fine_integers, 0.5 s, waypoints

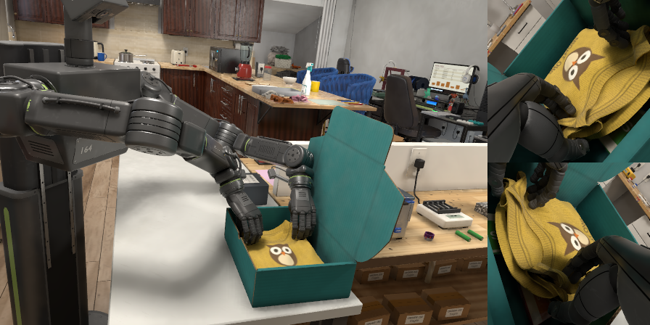R 493 98 830, 3 -2 -100, 95 -32 3, 32, tips 13 17 104, 18 62 105, 4 62 105, -11 62 102, -23 64 92. L 592 188 830, 3 -3 -100, -43 90 -4, 32, tips 12 -17 105, 17 -62 105, 4 -62 105, -10 -62 102, -23 -64 92. Base. Camera 772 -693 1302, -34 89 -31, 92 39 9
49282,9816,82957,25206,18178,105,3186,1289,1726,10446,1763,6176,10527,358,6168,10515,-1096,6221,10207,-2340,6398,9202,59213,18835,83034,-6855,30460,-519,3217,1231,-1713,10468,1749,-6177,10549,355,-6203,10539,-1027,-6227,10227,-2340,-6415,9206,0,0,0

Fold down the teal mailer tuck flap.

48574,9949,84957,25211,18172,95,4321,1279,1074,10451,1765,6751,10529,356,6768,10520,-1098,6812,10208,-2346,6985,9208,58901,19571,85034,-6852,30461,-513,4203,1229,-1136,10472,1751,-6707,10550,353,-6722,10543,-1029,-6762,10228,-2340,-6944,9209,33,-23,-4
